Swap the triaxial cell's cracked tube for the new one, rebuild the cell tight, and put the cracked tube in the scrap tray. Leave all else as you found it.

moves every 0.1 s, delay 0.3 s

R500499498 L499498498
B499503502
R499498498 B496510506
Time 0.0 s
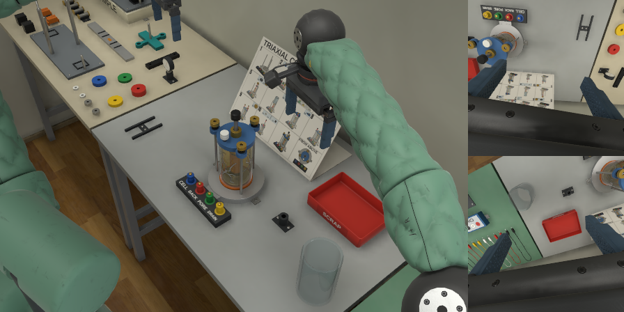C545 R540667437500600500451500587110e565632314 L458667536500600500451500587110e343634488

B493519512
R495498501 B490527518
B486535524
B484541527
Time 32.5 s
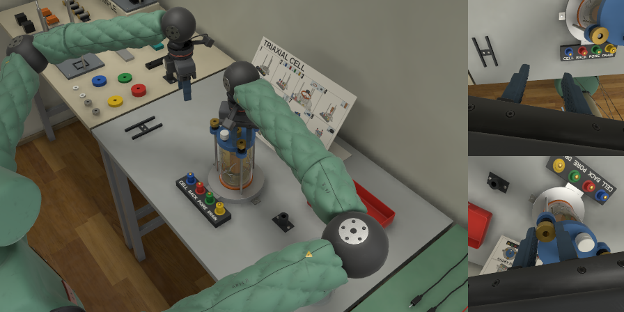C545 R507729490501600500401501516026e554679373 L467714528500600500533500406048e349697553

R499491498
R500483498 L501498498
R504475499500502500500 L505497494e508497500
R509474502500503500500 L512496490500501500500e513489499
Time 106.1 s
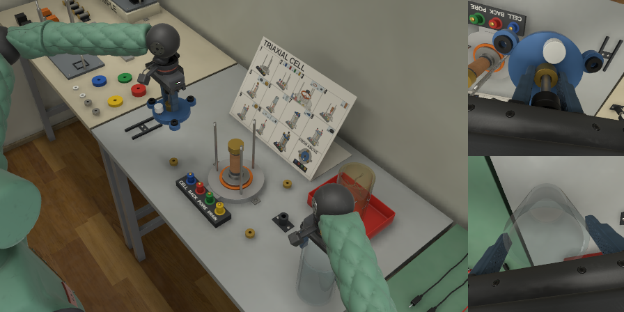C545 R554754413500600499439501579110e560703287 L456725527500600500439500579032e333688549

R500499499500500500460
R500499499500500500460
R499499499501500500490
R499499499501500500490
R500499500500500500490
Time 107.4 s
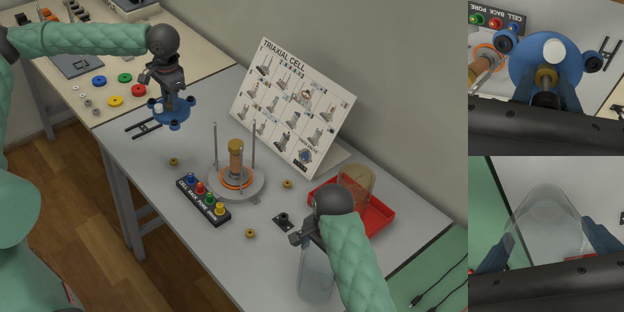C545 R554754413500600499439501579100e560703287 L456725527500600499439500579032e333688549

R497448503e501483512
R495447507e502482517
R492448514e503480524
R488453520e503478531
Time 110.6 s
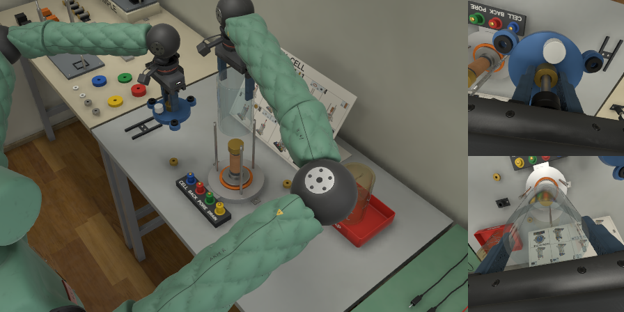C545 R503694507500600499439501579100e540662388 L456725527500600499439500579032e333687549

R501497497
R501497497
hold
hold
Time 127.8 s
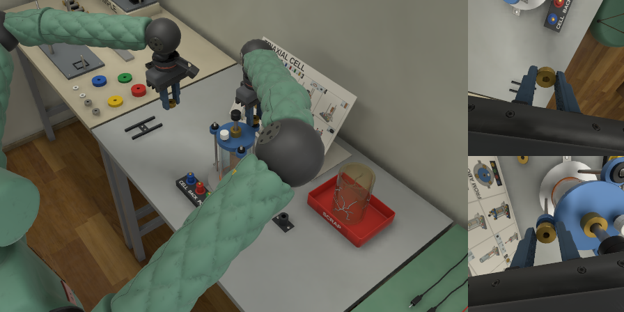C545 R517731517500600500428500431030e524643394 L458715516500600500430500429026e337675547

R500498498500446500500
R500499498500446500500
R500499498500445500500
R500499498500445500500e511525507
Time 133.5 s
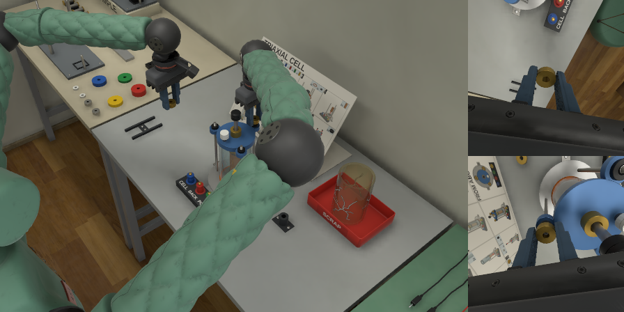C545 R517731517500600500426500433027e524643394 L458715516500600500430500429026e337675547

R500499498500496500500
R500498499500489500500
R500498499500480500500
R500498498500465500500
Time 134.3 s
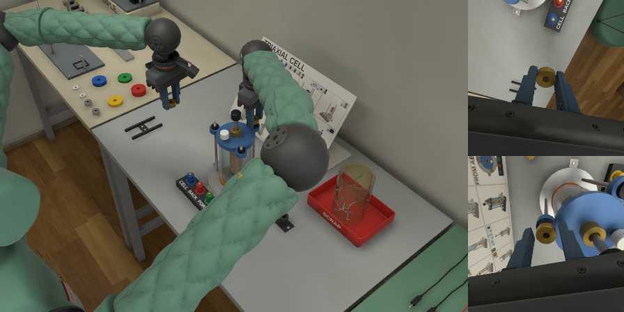C545 R517731517500600499451500413037e527647393 L458715516500600500430500429026e337675547

R500498498500445501500
R500499498500446500500
R499499499501444500500e507521507
R499498499500445500500
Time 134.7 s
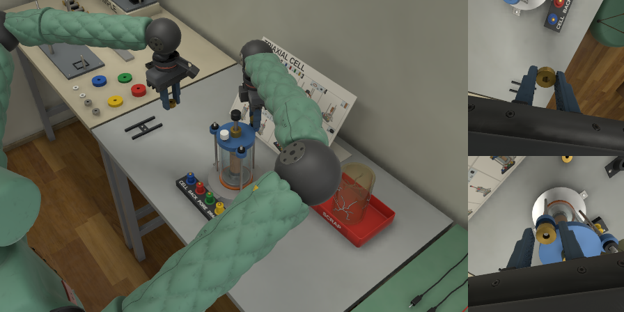C545 R517731517500600499529499404037e533655392 L458715516500600500430500429026e337675547

R500498498500444500500
R500499498500445500500
R500499498500446501500
R499499498500445500500e504520508
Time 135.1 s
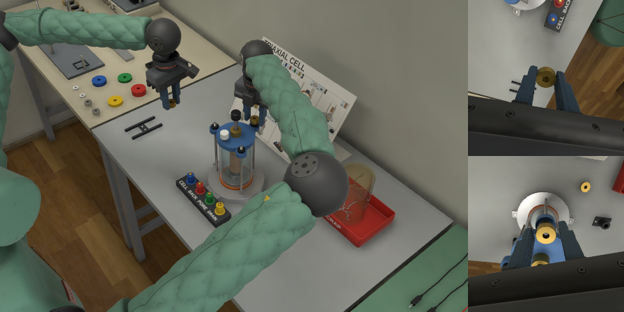C545 R517731517500600500590500456037e537662392 L458715516500600500430500429026e337675547

R500499499500444500500
R500498499500445500500
R500499498500444501500e502519508
R500498498500444500500
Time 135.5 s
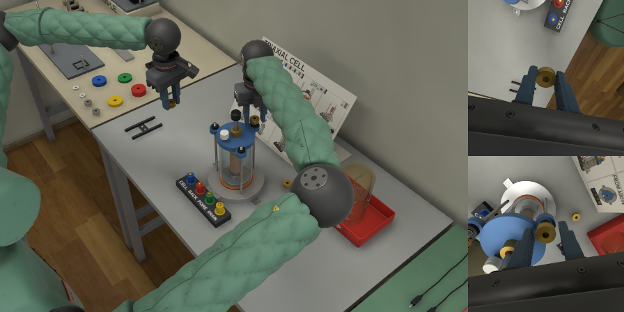C545 R517731517500600500597500526037e541669392 L458715516500600500430500429026e337675547

R500498498500446500500
R499498499500446500500
R500499499500445500500e501517507
R500498499500445501500
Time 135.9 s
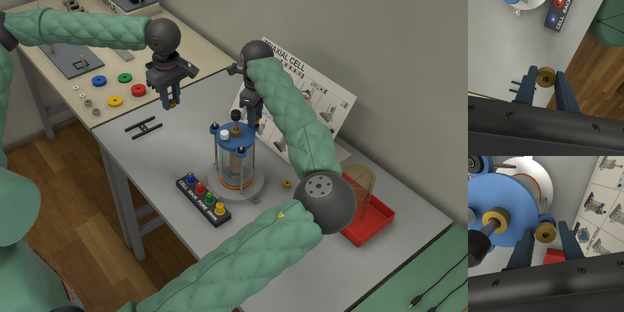C545 R517731517500600500536500593037e543675392 L458715516500600500430500429026e337675547

R500499498500448500500
R500499498500468500500
hold
hold
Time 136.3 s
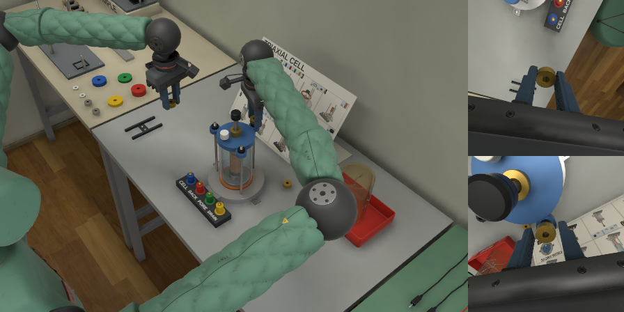C545 R517731517500600500456500590037e544680393 L458715516500600500430500429026e337675547

hold
hold
R500498498500501500463
R500498498500504500500
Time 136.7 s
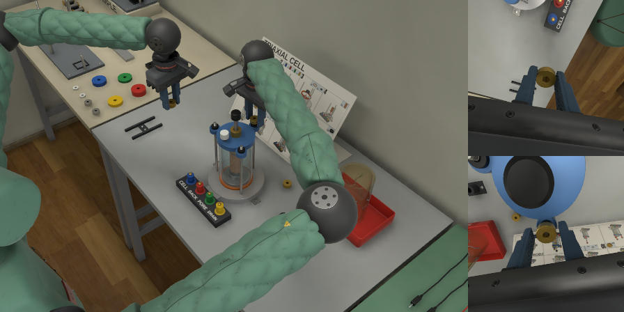C545 R517731517500600500433500574037e545682393 L458715516500600500430500429026e337675547

R500498499500511500500e496500506
R500499498500520500500
R500499498500535500500
R500499498500548500500
R500499498500554499500e494492505
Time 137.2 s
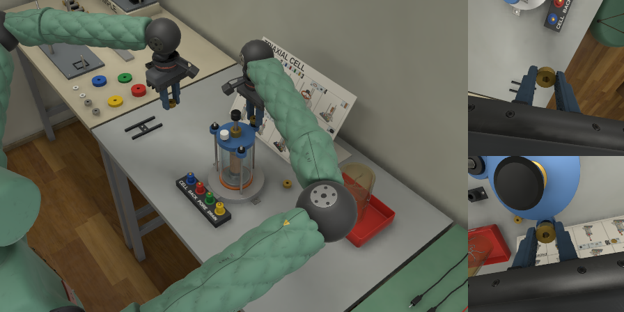C545 R517731517500600500442500582027e544681393 L458715516500600500430500429026e337675547

R500499498500555499500
R500499498500556500500
R500499498500555500500
R500499498500556500500e493491506
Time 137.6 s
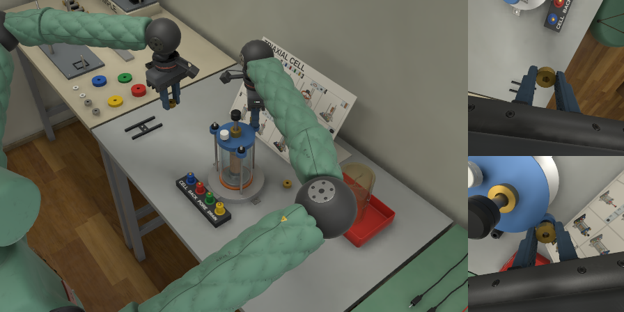C545 R517731517500600500509500600027e543678393 L458715516500600500430500429026e337675547

R500499499500554500500
R500499499500554499500
R500499499500555499500
R500499499500555500500e491489507
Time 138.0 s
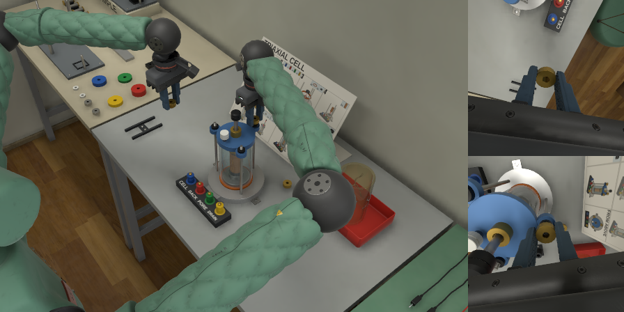C545 R517731517500600500573500569027e542672392 L458715516500600500430500429026e337675547

R500499499500555500500
R500499499500554499500
R500499499500555499500
R500499499500556499500
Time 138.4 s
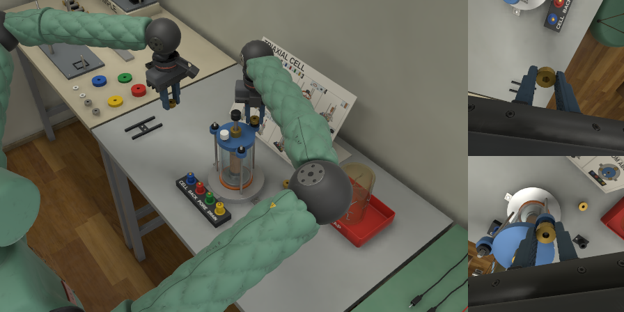C545 R517731517500600500599500483027e539666392 L458715516500600500430500429026e337675547

R500499499500555499500e487487509
R501499498500555500500
R501499498500555500500
R501499498499555499500e485487510
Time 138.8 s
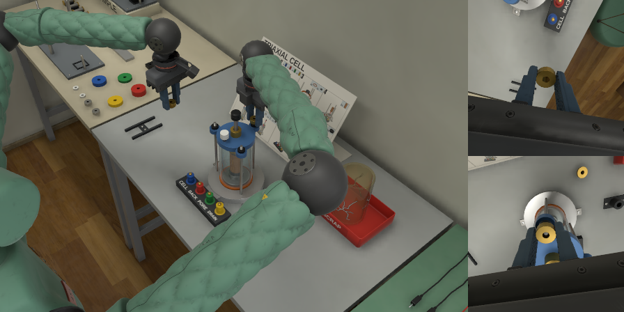C545 R517731517500600500563500422027e536660392 L458715516500600500430500429026e337675547

R500499499499555499500
R500499499500556500500
R500499498500551500500
R501499498500533500500e488494510
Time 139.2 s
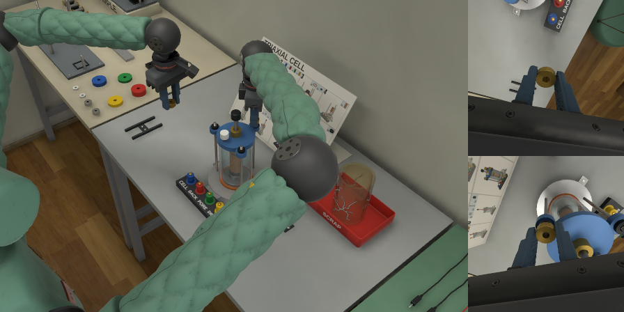C545 R517731517500600500476500403027e531651393 L458715516500600500430500429026e337675547

hold
hold
hold
R500499498500498500510
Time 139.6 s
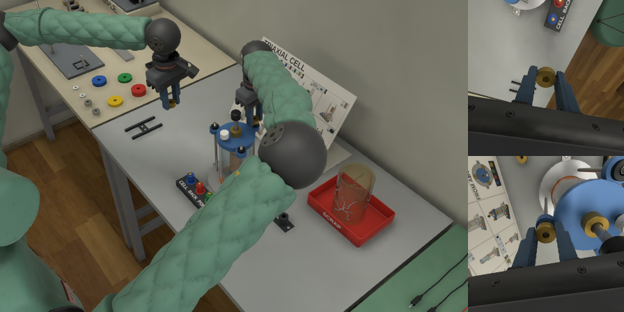C545 R517731517500600500426500433027e525644393 L458715516500600500430500429026e337675547

R500499498500496500500
R500499498500489500500
R500498499500480500500
R500497499500465500500
R500498498500452500500
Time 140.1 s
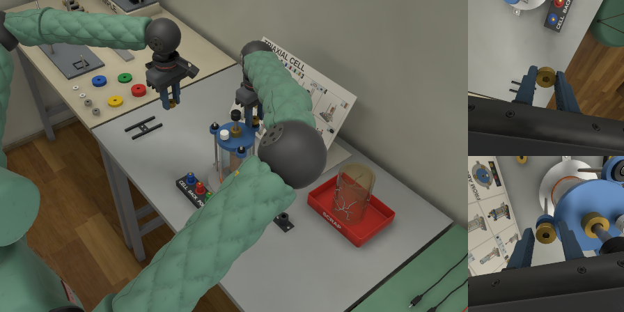C545 R517732517500600500427500431037e525644393 L458715516500600500430500429026e337675547

R500499498500445500500
R499499498500444500500
R500498498500445500500e509523507
R499498499500444500500
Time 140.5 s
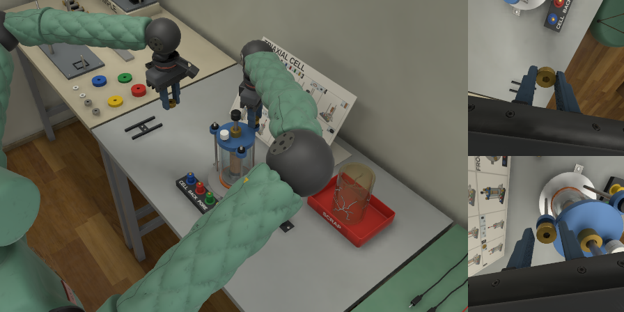C545 R517732517500600500467500405037e530650393 L458715516500600500430500429026e337675547

R499498499501445500500
R500499498500445500500
R501499498500446500500
R500499499500445500500e505521508
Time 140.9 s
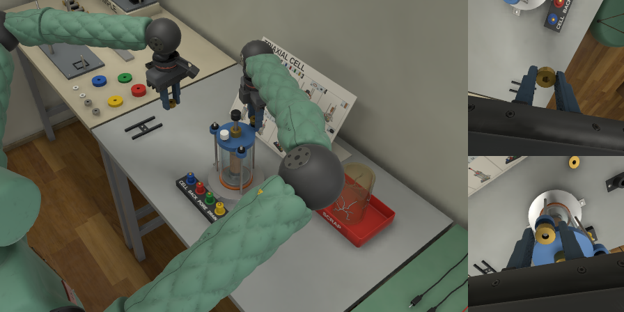C545 R517731517500600499548499412037e535657392 L458715516500600500430500429026e337675547

R499499499500445500500
R499498498500445500500
R500499498500445501500
R500499498500445501500e503519508
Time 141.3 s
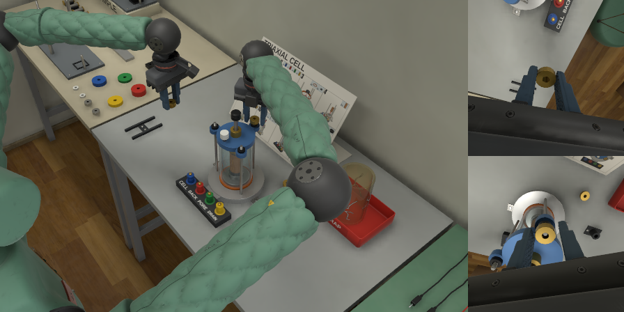C545 R517732517500600500597500476037e539665392 L458715516500600500430500429026e337675547

R500498499500444500500
R499498499500446500500
R499499498500444500500
R500499498500445500500e501516507
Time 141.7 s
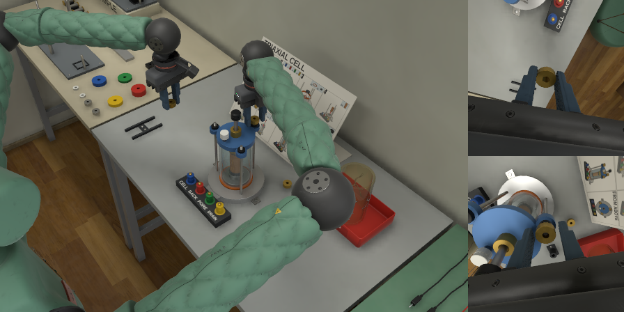C545 R517732517500600500583500555037e541672392 L458715516500600500430500429026e337675547

R501499498500445500500
R500498498500445500500
R500498499500445501500
R499499499500448500500e499514509
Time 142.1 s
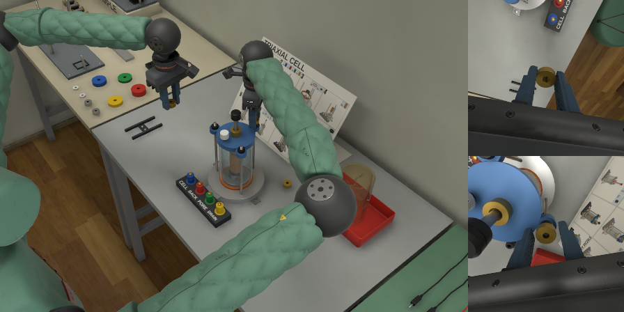C545 R517732517500600500527500596037e543677393 L458715516500600500430500429026e337675547

R500499498500468500500
R500498498
hold
R499498499500500500500
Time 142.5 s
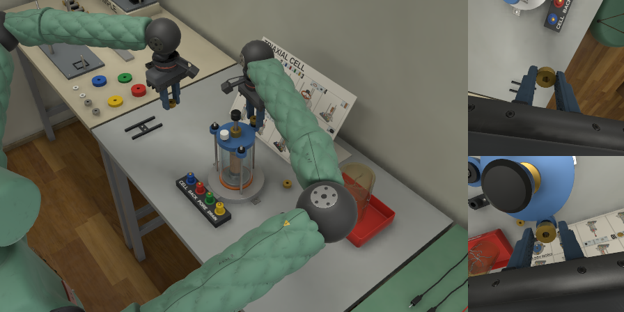C545 R517732517500600500448500585037e544682393 L458715516500600500430500429026e337675547

hold
R500499499500500500463
R500499498500502500500
R500498498500504500500
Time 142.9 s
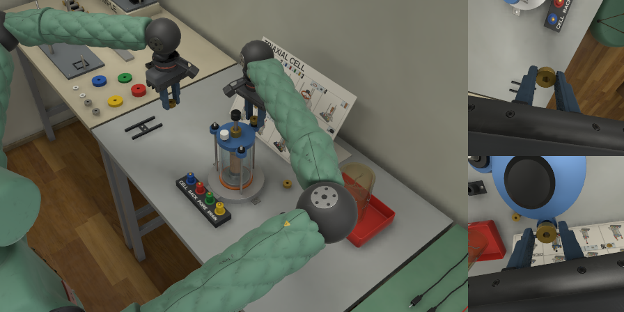C545 R517732517500600500432500574037e545682393 L458715516500600500430500429026e337675547

R500498498501511500500
R500498498501520500500
R500498498500535500500
R499498499500548500500e494494507
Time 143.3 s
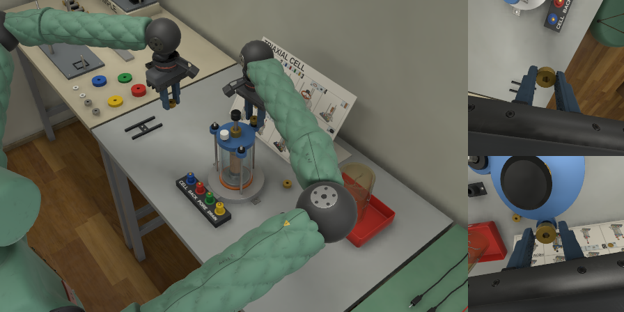C545 R517732517500600499434500575037e544682393 L458715516500600500430500429026e337675547

R500499498500554500500
R500499498500555500500
R500499498500555500500
R500499498500556500500e493491507
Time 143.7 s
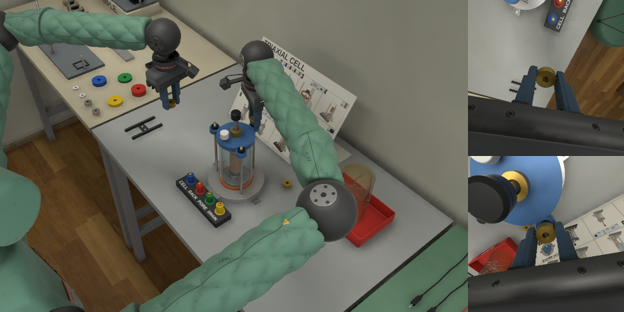C545 R517732517500600500477500597027e544680393 L458715516500600500430500429026e337675547

R500499498500555500500
R500499499500556500500
R500499499499556500500
R500499499499555500500e491491508
